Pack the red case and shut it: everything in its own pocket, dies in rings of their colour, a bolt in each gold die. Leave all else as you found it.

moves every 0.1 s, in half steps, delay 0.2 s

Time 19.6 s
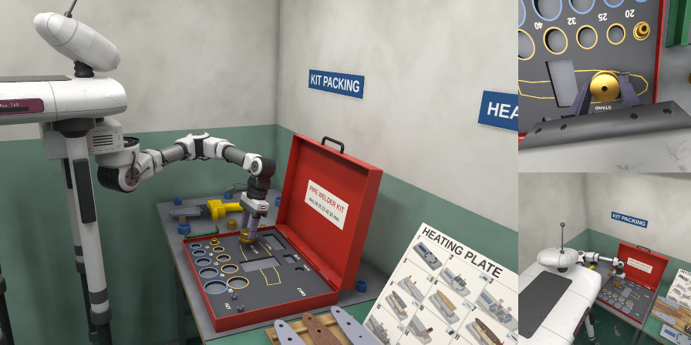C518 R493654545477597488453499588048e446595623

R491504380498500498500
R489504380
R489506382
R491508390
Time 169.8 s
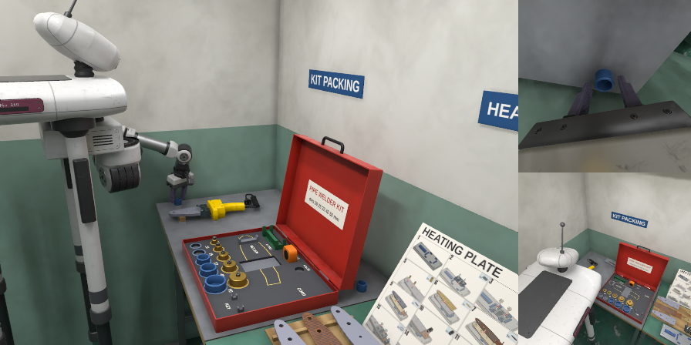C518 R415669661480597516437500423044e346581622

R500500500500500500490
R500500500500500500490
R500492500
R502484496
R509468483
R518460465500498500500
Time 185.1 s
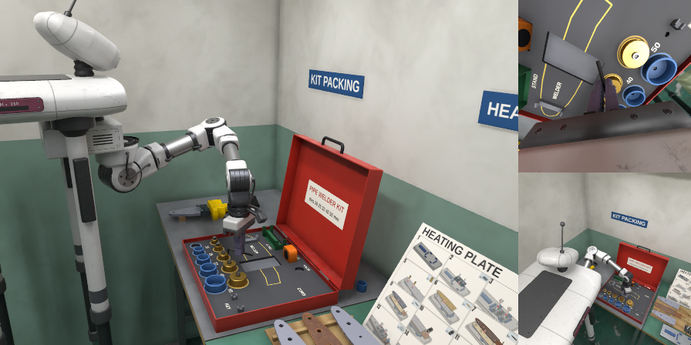C518 R489654514500600500452500412005e464578602

R501496418500540500500
R501496418500540500500
R501498418500540500500
R501502418498540498500
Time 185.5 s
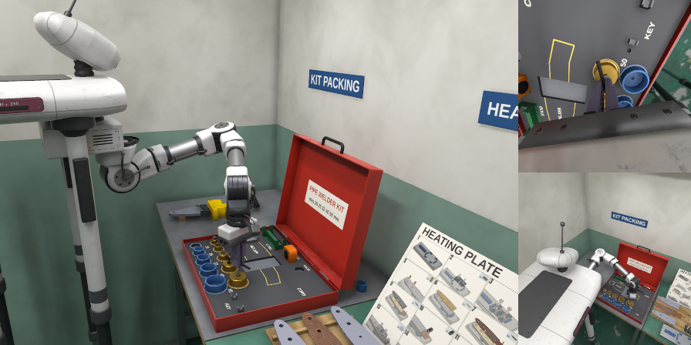C518 R489653497500600501428500430005e474579587

R501510420498538498500
R501518424500538500500
R502526438500532500500
R501534458500520500500
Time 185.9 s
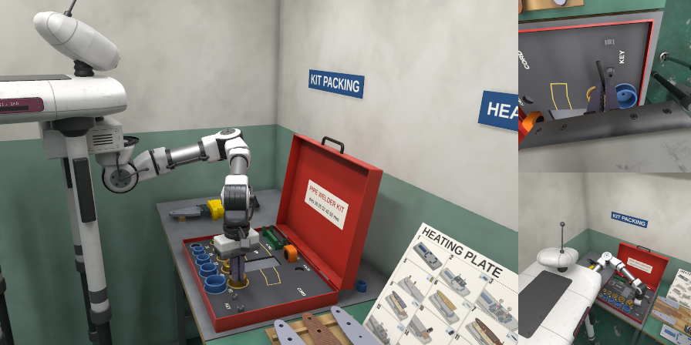C518 R489654480500600500412500453005e480582572

R501530480
R500516492
hold
hold
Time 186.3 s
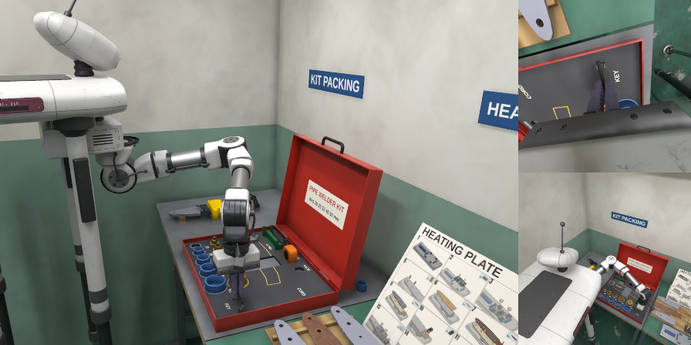C518 R489660473500600500407500464005e483586562

hold
hold
R500500500500502500500
hold
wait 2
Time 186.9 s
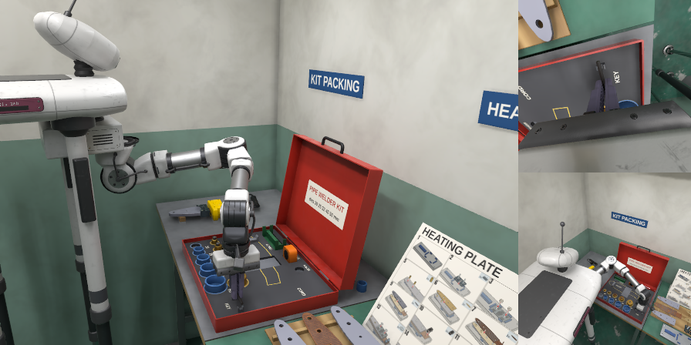C518 R489660473500600500406500465005e483586562

R500510502
R500518502
R500520502
R500518500
R500516500
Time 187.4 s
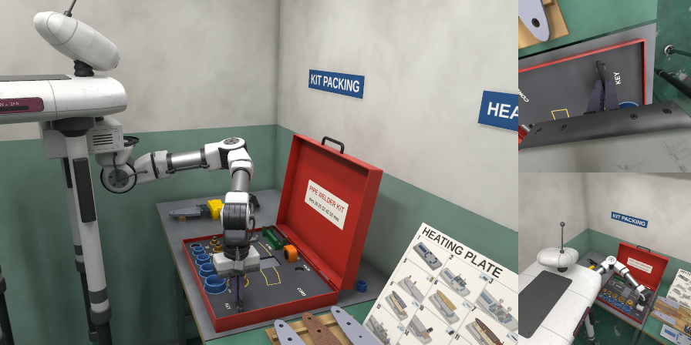C518 R489663473500600500406500465005e483587562

R500516500
hold
hold
hold
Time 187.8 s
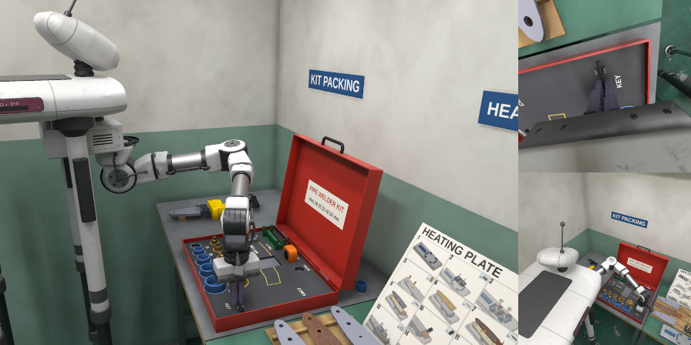C518 R489666473500600500406500465005e483589561

R500502500500500500519
hold
hold
R500500500
hold
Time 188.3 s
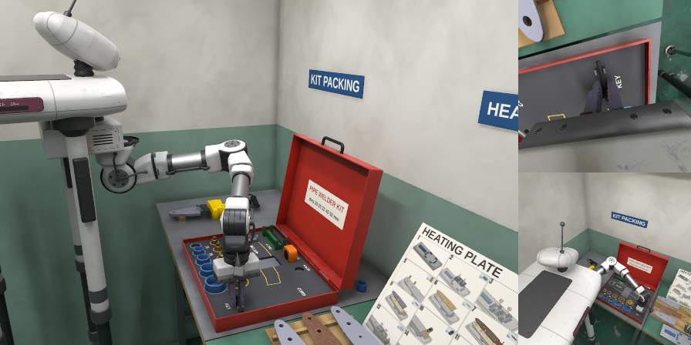C518 R489666473500600500406500465019e483589562

hold
R500492500
R500476500e498494504
R504456506502500496500e496482506
R515438517503500490500
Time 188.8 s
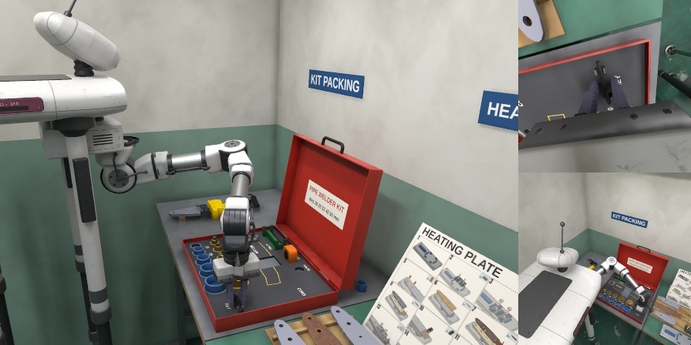C518 R489666473500600500406500465024e483589562

R530424532507500484500
R545416547511500477500
R556412557510500473500
R560414562510500471500e474450540
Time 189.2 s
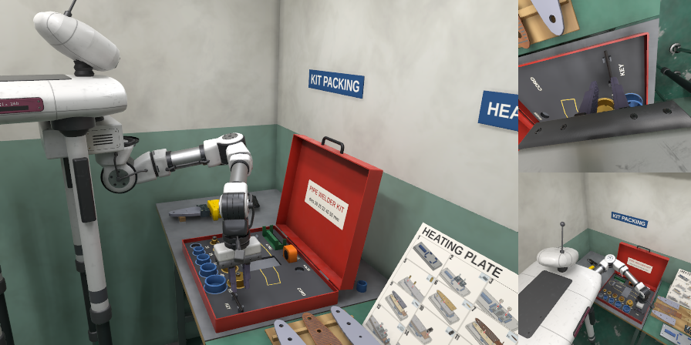C518 R492654476506600502407507465024e482582564

R562416566512498471500e479472541
R562416566512500471500e478474539
R562414564512500471500e480482539
R560414564512500471500e478480537
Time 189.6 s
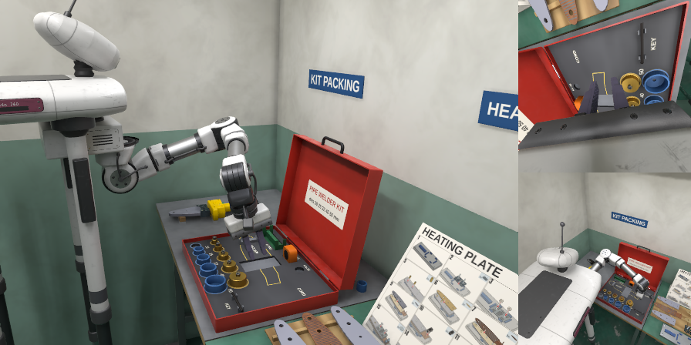C518 R504636488526596509410528466024e477572572

R560414564512498473500e472468534
R562412564512500471500e474474534
R560412564512500473500e480490533
R560416566510500475500e478488533
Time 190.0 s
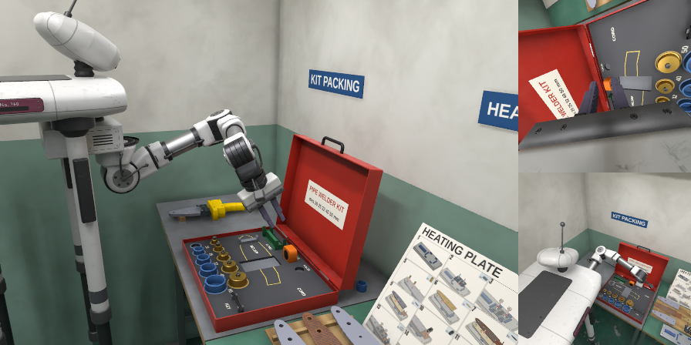C518 R517618502545588517418548469024e472566580

R560416564509498481500
R556414563
R554416561502500496500e485494521
R554418563e495510518
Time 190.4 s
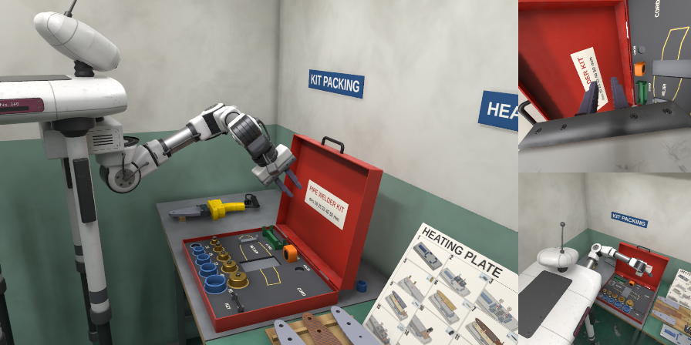C518 R530600515559578523427563473024e467563587

R556420563e495504510
R556418563
R552420561
R550428559
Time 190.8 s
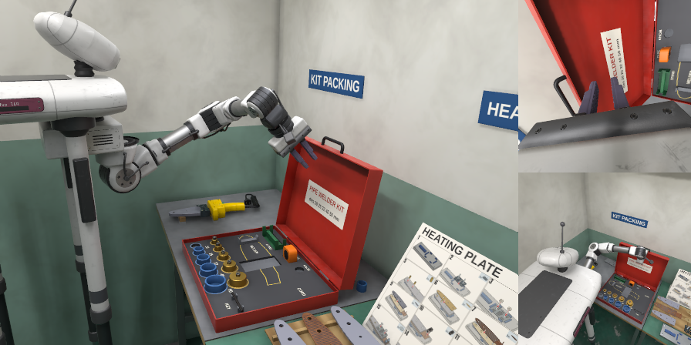C518 R542583528560577523428564473024e465562591

R545450549
R534478536
R521498523
hold
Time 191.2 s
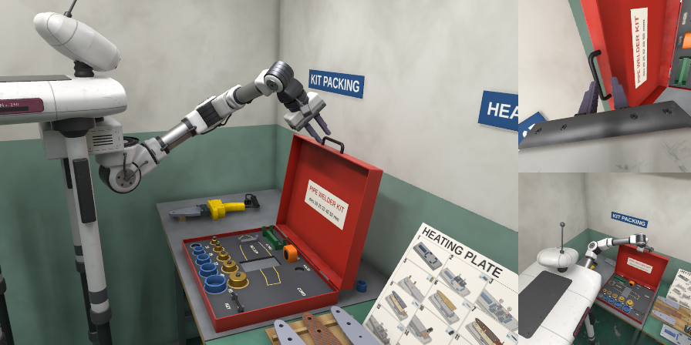C518 R553569539560577523428564473024e463558589

hold
hold
hold
hold
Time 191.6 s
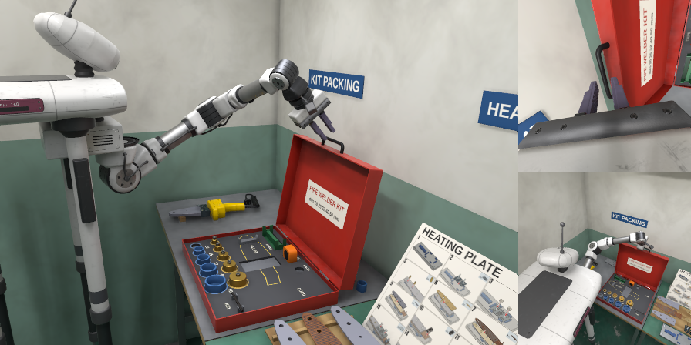C518 R555568542560577523428564473024e463558590

R512516503
R523528509
R527534510
R522530507
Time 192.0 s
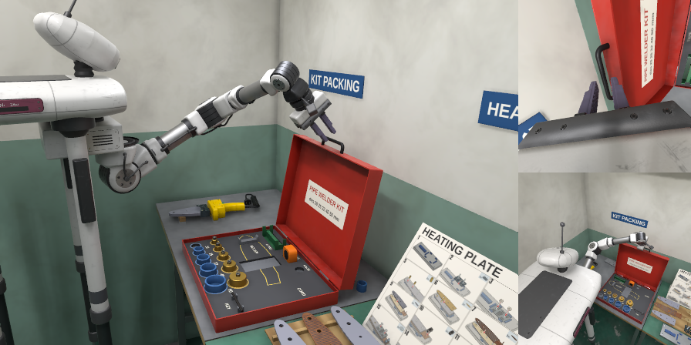C518 R557570543560576523428564473024e463559590

R512518503
R504506502
hold
hold
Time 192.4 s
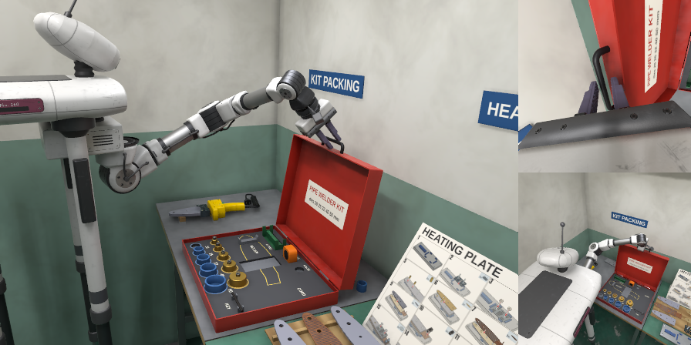C518 R561575544560577523428564473024e465562590

R500500500500500500485
hold
hold
hold
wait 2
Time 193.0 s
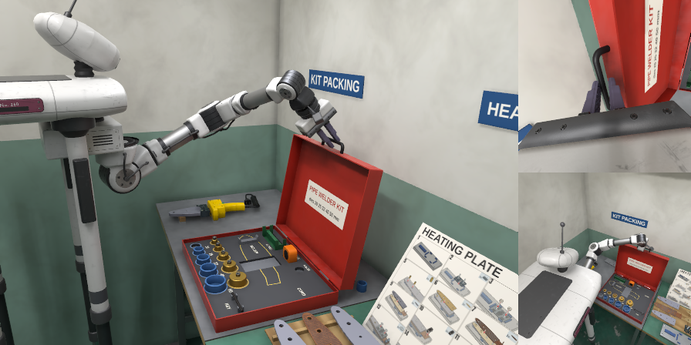C518 R561575544560576523429565473010e465562590

R496500498
R477496491498500504497
R455492483496500506506
R426492471495500510500e491492511
R408492464495498512500
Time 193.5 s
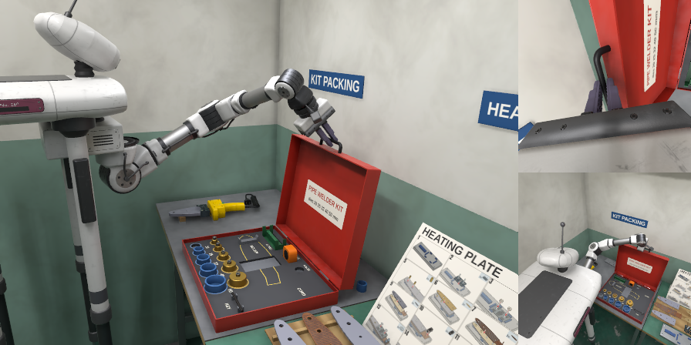C518 R558574543559577522428564473010e464561590

R399498458495498514500
R397504458493500514500
R397512456493500514500
R397518458493500514500e495502510
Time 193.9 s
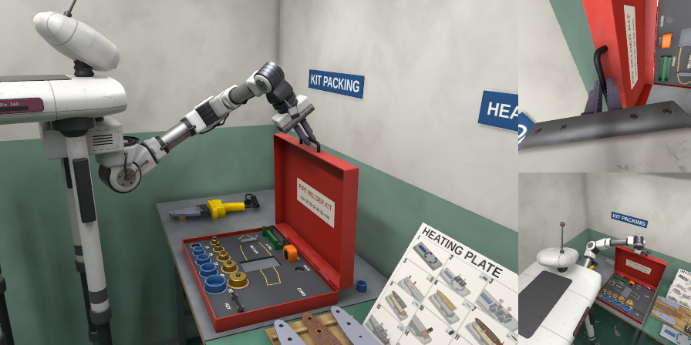C518 R539572536553582521423557471010e461559593

R399524458495500514500e498506506
R401530458493500514500
R401536458493500514500
R403542458493500514500
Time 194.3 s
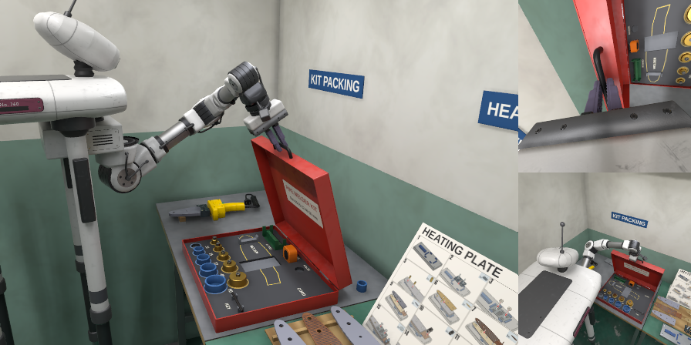C518 R518576528546587518419549469010e459558595

R405548460495500516500
R407554462493500516500
R411560461493500514500e516520497
R416564463493500514500
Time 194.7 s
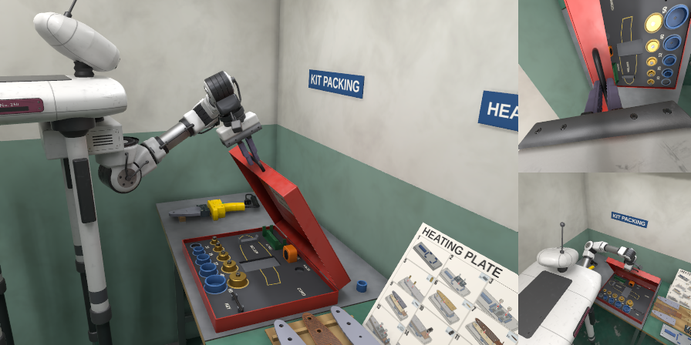C518 R497585521537592515414540467010e459559596

R420570465495502514500
R424576467495502514500
R428580468495500514500
R432584470495500514500
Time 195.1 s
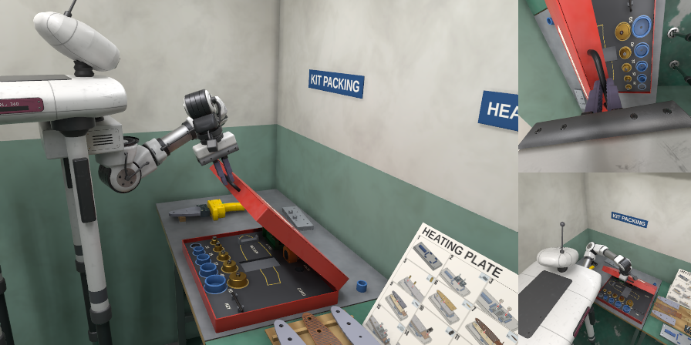C518 R480598514529595511411531466010e462563595

R436588472495502514500e527538486
R442592474493502514500
R448594477493502514500
R453596479495502514500
